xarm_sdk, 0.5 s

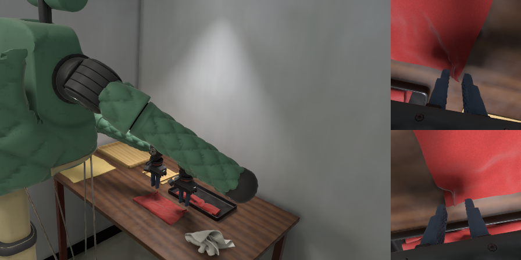R 607 -171 55, 0 0 -100, -4 100 0, 29. L 606 37 53, 0 0 -100, -3 100 0, 20. Base. Camera -443 -1088 957, 71 60 -35, 67 -74 9
right.set_servo_cartesian([606.7, -171.3, 54.7, 179.9, 0.3, -178.0])
right.set_gripper_position(223)
left.set_servo_cartesian([605.7, 37.0, 53.2, -179.9, 0.3, -178.1])
left.set_gripper_position(157)
base.move(0.0, 0.0, 0.0)

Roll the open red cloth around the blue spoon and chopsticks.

right.set_servo_cartesian([587.7, -171.4, 74.2, 179.9, 0.0, -160.9])
right.set_gripper_position(315)
left.set_servo_cartesian([586.9, 34.3, 73.2, -179.9, 0.2, -194.7])
left.set_gripper_position(312)
base.move(-0.1, 0.0, 0.0)
